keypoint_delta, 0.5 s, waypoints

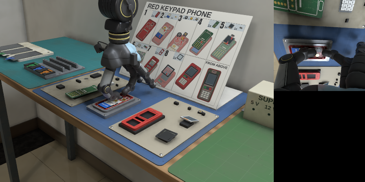R -40 378 798, 3 100 4, 68 -5 73, 15, tips 0 -21 158, 30 119 162, 0 18 160, -30 118 162. Camera 398, 1 41 91, 100 -3 0

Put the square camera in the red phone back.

R500482500497500498503500504i500505496m500500501r500506495
